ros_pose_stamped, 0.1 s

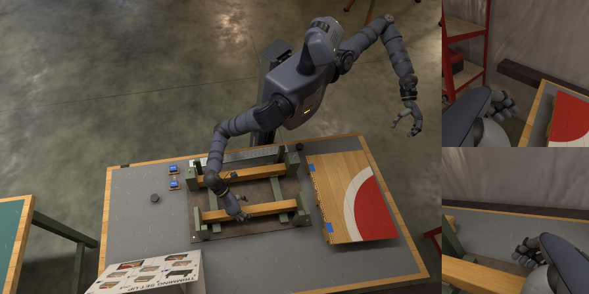R 222 -476 133, 35 55 -76, 84 -54 0, 58, tips 15 10 124, 21 83 125, 4 83 125, -12 84 122, -28 85 109. L 458 270 255, 8 -74 -67, -99 -11 0, 58, tips 15 -10 124, 21 -83 125, 4 -83 125, -12 -84 121, -27 -85 109. Base. Camera 472 -783 1339, -41 31 -86, 66 75 -5
right_pose: {position: {x: 0.2222, y: -0.4764, z: 0.1327}, orientation: {x: -0.823, y: -0.447, z: -0.306, w: 0.169}}
right_gripper: {position: 0.0583}
right_thumb: {thumb_x: 0.0149, thumb_y: 0.0099, thumb_z: 0.1241}
right_index: {index_x: 0.0213, index_y: 0.0832, index_z: 0.1253}
right_middle: {middle_x: 0.0039, middle_y: 0.0831, middle_z: 0.1253}
right_ring: {ring_x: -0.0124, ring_y: 0.0837, ring_z: 0.1215}
right_little: {little_x: -0.0277, little_y: 0.0855, little_z: 0.1090}
left_pose: {position: {x: 0.4582, y: 0.2701, z: 0.2550}, orientation: {x: 0.682, y: -0.608, z: 0.302, w: 0.272}}
left_gripper: {position: 0.0579}
left_thumb: {thumb_x: 0.0152, thumb_y: -0.0103, thumb_z: 0.1244}
left_index: {index_x: 0.0206, index_y: -0.0830, index_z: 0.1255}
left_middle: {middle_x: 0.0040, middle_y: -0.0835, middle_z: 0.1251}
left_ring: {ring_x: -0.0120, ring_y: -0.0836, ring_z: 0.1213}
left_little: {little_x: -0.0274, little_y: -0.0854, little_z: 0.1093}
base: {forward: 0.0000, left: 0.0000, turn_left: 0.000}

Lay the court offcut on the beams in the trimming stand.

right_pose: {position: {x: 0.2142, y: -0.4842, z: 0.1588}, orientation: {x: -0.833, y: -0.425, z: -0.295, w: 0.196}}
right_gripper: {position: 0.0522}
right_thumb: {thumb_x: 0.0149, thumb_y: 0.0119, thumb_z: 0.1241}
right_index: {index_x: 0.0213, index_y: 0.0822, index_z: 0.1253}
right_middle: {middle_x: 0.0039, middle_y: 0.0821, middle_z: 0.1253}
right_ring: {ring_x: -0.0124, ring_y: 0.0819, ring_z: 0.1215}
right_little: {little_x: -0.0278, little_y: 0.0839, little_z: 0.1090}
left_pose: {position: {x: 0.4581, y: 0.2703, z: 0.2553}, orientation: {x: 0.682, y: -0.608, z: 0.302, w: 0.272}}
left_gripper: {position: 0.0578}
left_thumb: {thumb_x: 0.0154, thumb_y: -0.0096, thumb_z: 0.1245}
left_middle: {middle_x: 0.0041, middle_y: -0.0843, middle_z: 0.1253}
left_ring: {ring_x: -0.0119, ring_y: -0.0845, ring_z: 0.1213}
left_little: {little_x: -0.0278, little_y: -0.0863, little_z: 0.1093}
base: {forward: 0.0000, left: 0.0000, turn_left: -0.001}
